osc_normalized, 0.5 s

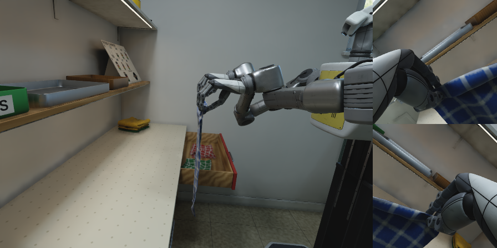R 646 -124 1195, 53 0 -85, 85 0 53, 0, tips 17 41 134, 25 55 136, 6 56 135, -12 51 132. L 644 161 1183, 52 0 -85, -85 -1 -52, 0, tips 18 -44 133, 24 -59 135, 6 -60 134, -11 -56 131. Base. Camera 684 870 1313, 2 -96 -26, -100 -4 7

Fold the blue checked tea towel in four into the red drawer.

[0.318, 0.016, -0.072, 0.002, 0.064, -0.004, 1.00, 0.000, 0.000, 0.000, 0.000, 0.000, 0.000, 0.000, 0.000, 0.000, 0.000, 0.000, 0.000, 0.323, 0.005, -0.081, -0.002, 0.059, -0.004, 1.00, 0.000, 0.000, 0.000, 0.000, 0.000, 0.000, 0.000, 0.000, 0.000, 0.000, 0.000, 0.000, 0.000, 0.000, 0.000]
